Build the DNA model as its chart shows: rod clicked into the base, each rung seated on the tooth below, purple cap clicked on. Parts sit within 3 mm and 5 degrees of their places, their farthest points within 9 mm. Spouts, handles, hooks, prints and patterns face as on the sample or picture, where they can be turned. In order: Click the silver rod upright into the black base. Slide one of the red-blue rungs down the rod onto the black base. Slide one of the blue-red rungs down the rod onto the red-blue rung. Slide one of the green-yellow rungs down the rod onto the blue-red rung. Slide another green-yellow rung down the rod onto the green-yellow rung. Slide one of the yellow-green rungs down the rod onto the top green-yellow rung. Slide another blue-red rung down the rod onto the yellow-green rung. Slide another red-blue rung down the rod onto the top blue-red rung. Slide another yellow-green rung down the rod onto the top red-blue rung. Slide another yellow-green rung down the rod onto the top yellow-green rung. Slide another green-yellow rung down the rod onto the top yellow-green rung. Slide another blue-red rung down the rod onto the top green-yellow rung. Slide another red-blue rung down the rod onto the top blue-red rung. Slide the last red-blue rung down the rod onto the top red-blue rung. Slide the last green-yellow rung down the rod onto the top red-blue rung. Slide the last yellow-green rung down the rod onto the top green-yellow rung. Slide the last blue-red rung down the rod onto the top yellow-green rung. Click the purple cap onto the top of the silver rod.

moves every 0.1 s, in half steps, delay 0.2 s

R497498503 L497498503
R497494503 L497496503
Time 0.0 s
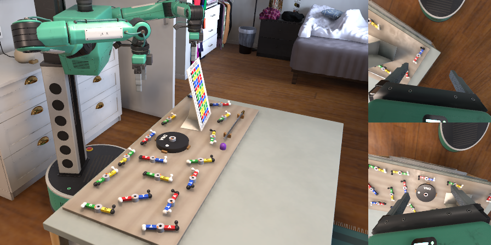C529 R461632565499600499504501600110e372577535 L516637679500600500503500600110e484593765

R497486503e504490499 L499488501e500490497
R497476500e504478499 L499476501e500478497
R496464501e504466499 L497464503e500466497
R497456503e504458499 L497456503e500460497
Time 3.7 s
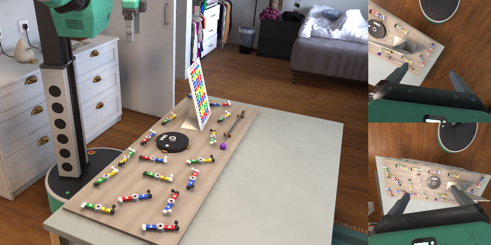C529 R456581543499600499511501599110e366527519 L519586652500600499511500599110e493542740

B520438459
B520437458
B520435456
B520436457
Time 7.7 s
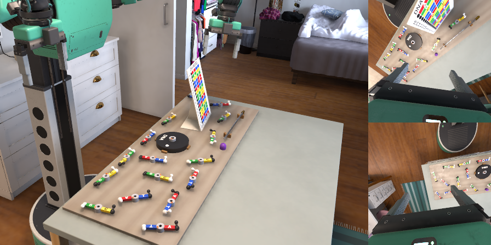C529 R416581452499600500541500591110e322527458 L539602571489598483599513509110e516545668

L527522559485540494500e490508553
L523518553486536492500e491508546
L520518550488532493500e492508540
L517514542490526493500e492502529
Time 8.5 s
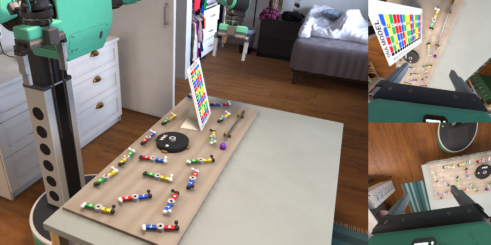C529 R416581453499600500541500591110e322527458 L548610590487595472593501463110e512547687

L498500504
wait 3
L498498504
L496498505
L496496505
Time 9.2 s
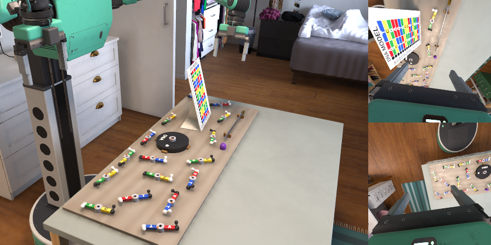C529 R416581452499600500541500591110e323527458 L549610591488595472592500461110e511548688

hold
hold
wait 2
R497502501
R497508497501500498500
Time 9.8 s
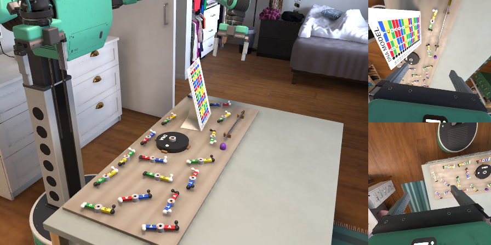C529 R416581452499600500541500591110e323527458 L548610591488595472592500461110e511548688

R498514495502502496500
R499520491502502494500
R500528489503500493500
R502536486504500491500
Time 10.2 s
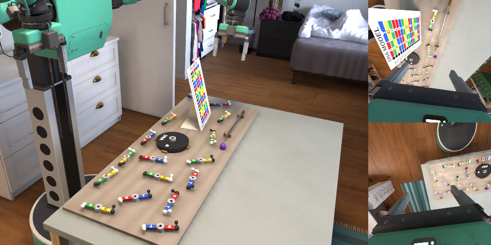C529 R416584451501600501542498591110e322530457 L548610591488595472592500461110e511548688

R506544487505500489500e491540490
R509550489503500488500e495550487
R513556490503498488500e497554486
R518562493505498489500e504556485
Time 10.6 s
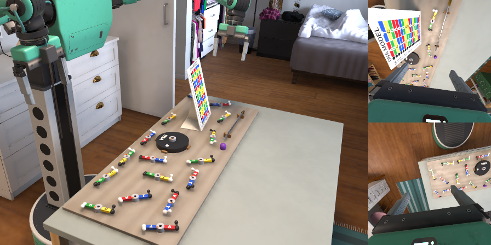C529 R417594448509599505542492591110e319536456 L548610591488595472592500461110e511547688

R525564498506496487500e509558484
R532570503504492486500e512562483
R539570506502490486500e519560482
R545572513501488487500e528554480
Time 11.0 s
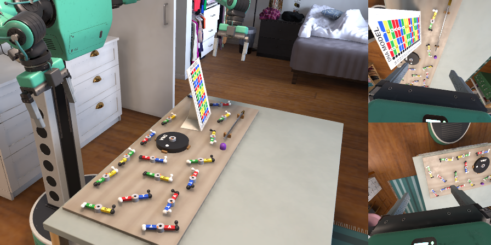C529 R422606446517598508539486591110e320544454 L548610591488595472592500461110e511547688

R549570519501488487500e533552479
R551566524499486487500
R553562529497482488500
R554558532494480489500e545544480
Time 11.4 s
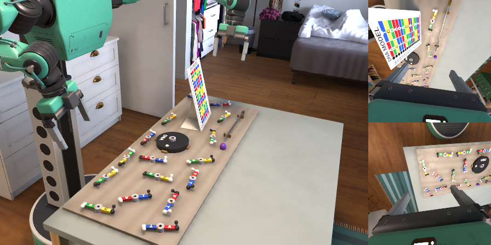C529 R432622449525596512529481594110e325556451 L548610591488595472592500461110e511547688

R554556532494480489500e549538482
R552548531493480491500e551526483
R549544532491478492500e555514483
R546534531491478492500e555496484 Le500502496
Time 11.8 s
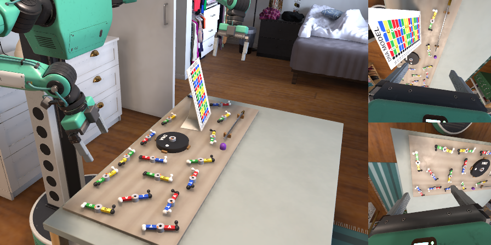C529 R445636456531594513511483598110e336565446 L548610591488595472592500461110e511547688

R538532527491480492500e549492486
R535528524490480493500e551490487
R530524522489480495500e546490489
R523520517489484495500e538494492
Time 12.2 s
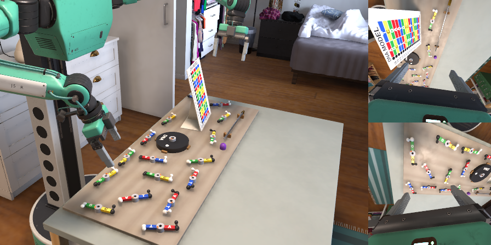C529 R453643461535593511497489599110e343565444 L548610591488595472592500461110e511547688

R519514512491486496500e537492494
R514510508493488497500e530492496
R510508507493490497500e526490496
R507506505494492498500e519492497
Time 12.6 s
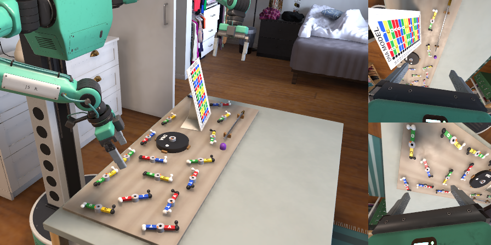C529 R458647464536593509484497599110e353563443 L548610591488595472592500461110e511546688

R505500504496494498500e516496498
R501500503
hold
hold
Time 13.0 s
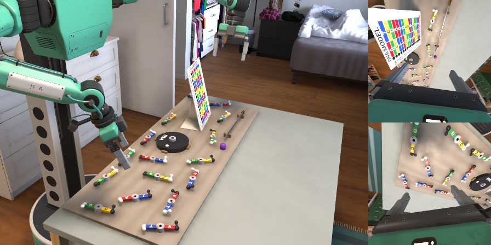C529 R460648464537593508479500598110e355561442 L548610591488595472592500461110e511547688

hold
hold
hold
R497496503
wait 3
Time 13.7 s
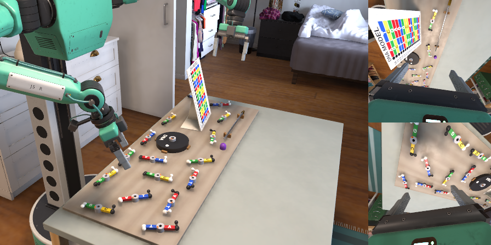C529 R460648464537593508479500598110e355561442 L548610591488595472592500461110e511547688

R497508501500500500460 L501508503503500499460
R497518501500500500460 L505522504506500496460
R497532501500500500460 L508540506514502493460
R497542501500500500460 L514556508519502491460
R497560501500502500460 L519574511527500488460
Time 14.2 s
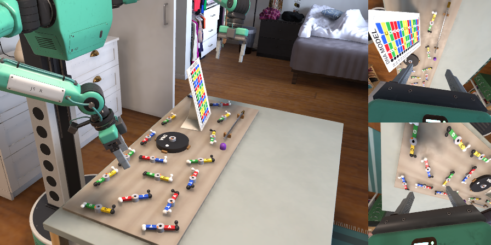C529 R459652464537593508479500598067e356563442 L550614592490597477592500461070e512547686

R497574501500502500475 L521588511530500485460
R496582500e544522499 L523594512533502484460e517516429
R498578499 L523592512533502484472e515516426
R497568501 L523590512533500484500
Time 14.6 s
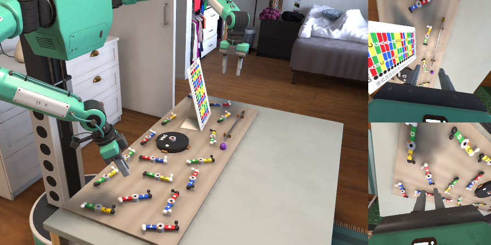C529 R459667464536593508480499598021e362567442 L554632594499600498592500460030e515551675

R495554502 L522592514533500484500
R497536503497500501500 L522590514533500484500
R497520501 L522592514533502484500e501546411
R499508502 L523592512530502485500e498560410
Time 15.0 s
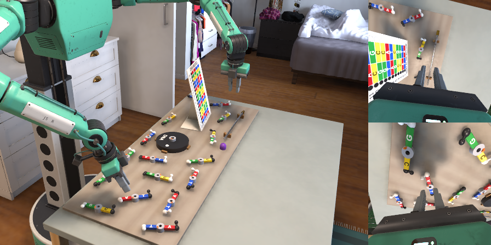C529 R458679464536593508480500598021e366570442 L559650596509598520591500459021e517555663

L521594511530502485500e490584422
L516584509525500487500e485588433
L511572509520500489500e482572440
L506548507511500494500
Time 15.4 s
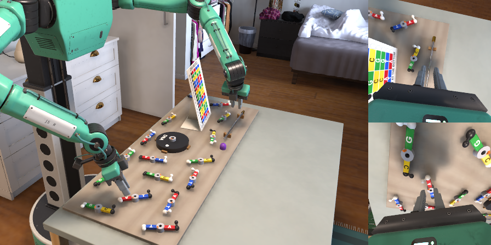C529 R458681463536593507480500598021e367572442 L564672598520588543591500459021e516572643

L502530505505500498500
L501514503
L499504502
hold
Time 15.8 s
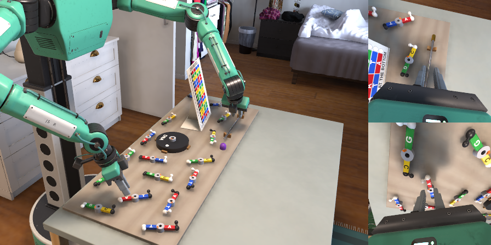C529 R458681464536593507480500598021e368571442 L566680599522585548591500459021e514579637

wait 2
L498508504
L500520504
L499532506
L499536506499500497500
